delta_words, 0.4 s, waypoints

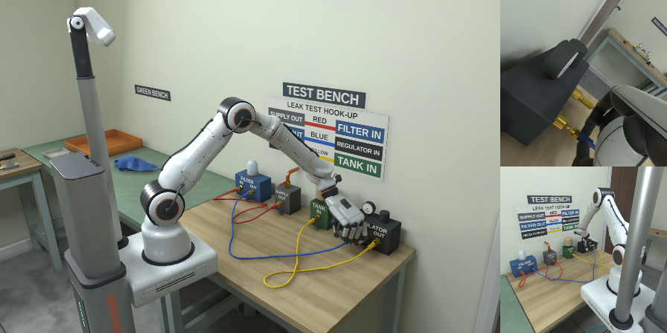R 335 836 1309, -4 100 -2, 71 1 -70, 0, tips 24 52 154, 26 82 156, 9 64 89, -15 61 80, -31 60 72. Base. Camera 874, -1 37 93, 100 3 0

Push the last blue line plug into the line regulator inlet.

R right 5 away 5 tipaway 0t502515493i502485493m500500500r500500500l501500500
